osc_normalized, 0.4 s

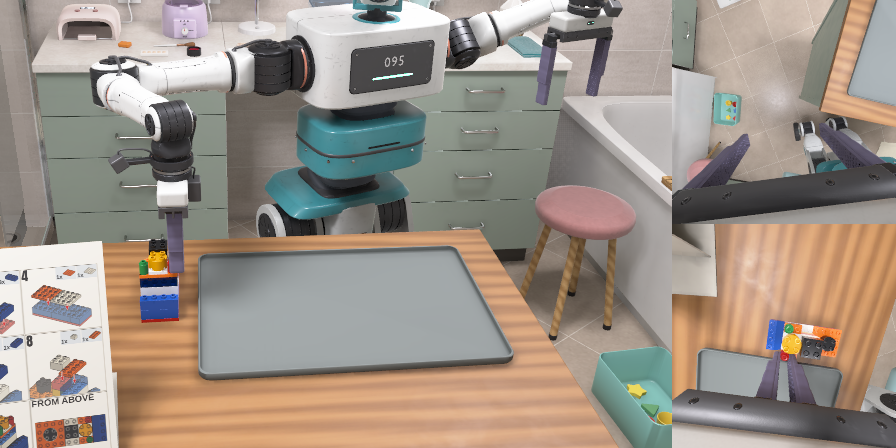R 341 -550 96, 0 0 -100, -94 34 0, 14. L 364 288 296, 0 0 -100, 0 -100 0, 128. Base. Camera 1511 -936 838, -75 45 -48, 49 87 5

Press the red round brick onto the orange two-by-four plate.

[0.000, 0.000, 0.003, 0.000, 0.000, 0.000, 0.54, 0.000, 0.000, 0.000, 0.000, 0.000, 0.000, -1.00, 0.000, 0.000, 0.000]
